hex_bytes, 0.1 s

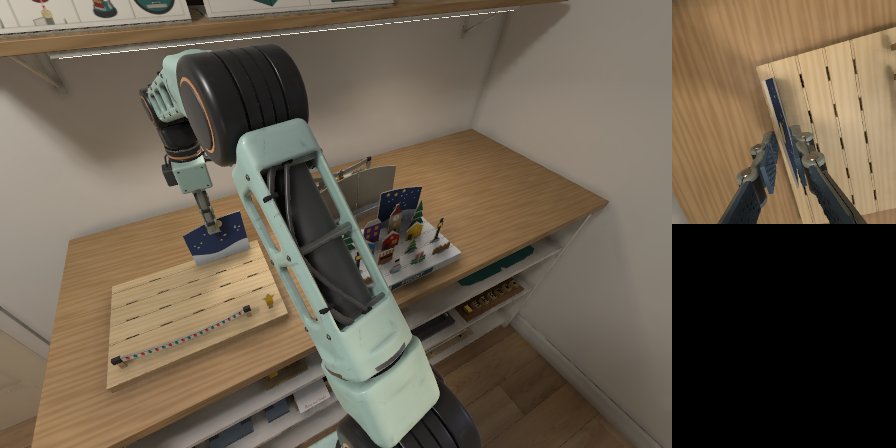R -299 488 535, 0 100 0, 45 0 -90, 18. Base. Head -27 43. Camera 636, 0 68 73, 100 0 0

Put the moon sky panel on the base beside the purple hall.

80380280D800800800DE9800800800800800
